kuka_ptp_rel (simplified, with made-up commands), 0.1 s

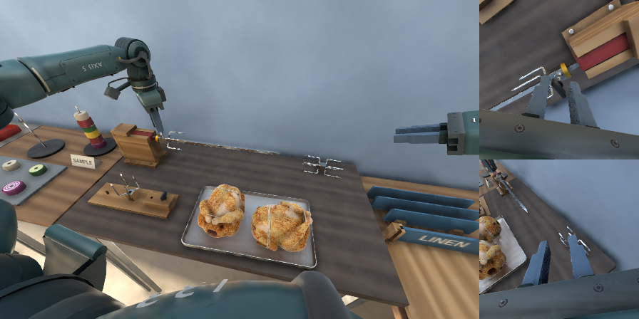R joints 57 44 -31 78 -73 75 -51, 586 -211 227, 30 84 -46, 94 -34 0, 26. L joints 108 62 -107 76 -82 91 157, 503 453 163, 1 1 -100, 57 82 1, 26. Torso joints 391. Base. Camera 108 29 476, 70 25 -67, 34 -94 0

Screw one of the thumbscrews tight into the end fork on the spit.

R: PTP_REL {A1 0.02, A2 -0.03, A3 -0.02, A4 -0.06, A5 -0.01, A6 0.01, A7 -0.02}
L: PTP_REL {A1 -0.03, A2 -0.04, A3 -0.01, A4 -0.07, A5 0.01, A6 -0.01, A7 -0.03}
L: GRIP(0.0)
